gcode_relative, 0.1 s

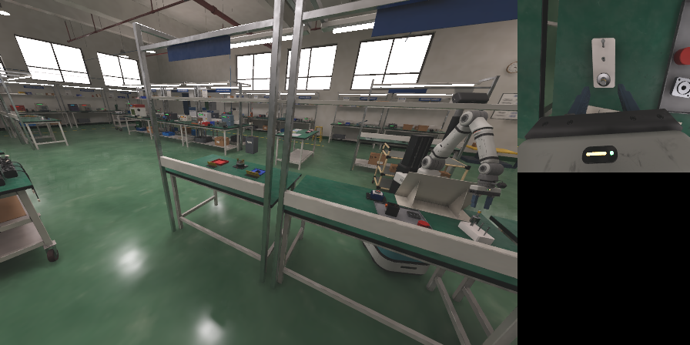R 546 -73 970, 23 -4 -97, -15 -99 0, 52. Base. Camera 1557 -1317 1492, -93 -8 -37, -10 99 3

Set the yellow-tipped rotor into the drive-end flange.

G91 G1 X2.3 Y-0.1 Z-10.0
